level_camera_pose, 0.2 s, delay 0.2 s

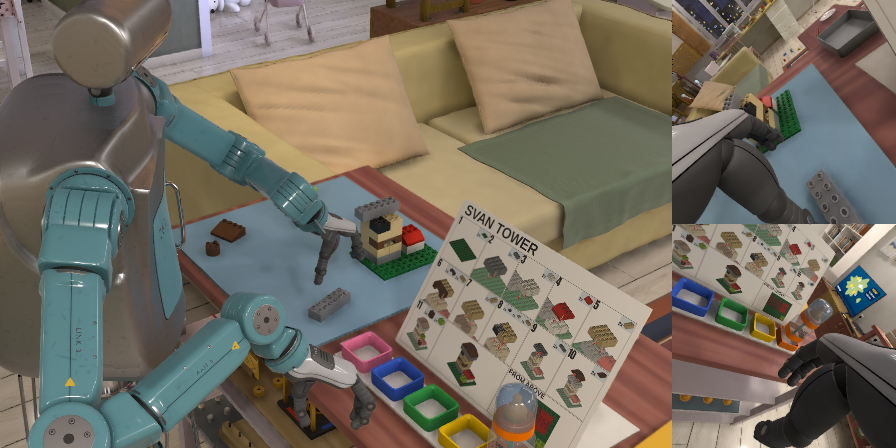R -3 904 998, 0 100 0, 100 0 8, 57, tips 15 10 124, 21 83 125, 4 83 125. L 11 965 1498, 1 100 1, -66 1 -75, 96, tips 15 12 123, 21 -106 124, 4 -106 126. Base. Camera 1852, 0 50 87, 100 -1 0
R499726499500600500600500508057t500500500i500500500m500500500 L503741625501600501434501425096t500500500i500500500m500500500 B500500500

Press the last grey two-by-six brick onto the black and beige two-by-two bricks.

Rt500499500 L499748616501600500438500422096
